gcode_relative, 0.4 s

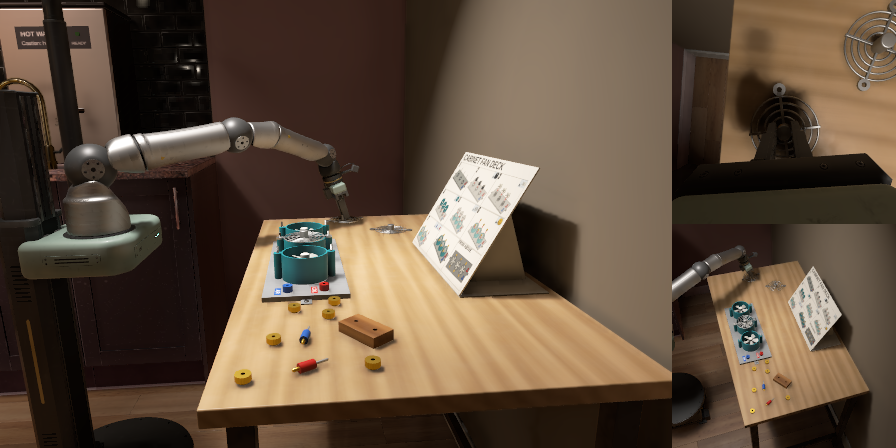R 701 429 31, 30 6 -95, 20 -98 0, 20. Camera 559 -1179 374, 7 97 -23, 100 -7 -2

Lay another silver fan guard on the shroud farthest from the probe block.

G91 G1 X-28.9 Y-67.0 Z32.6 A0.1 B0.0 C-3.0 S0.0
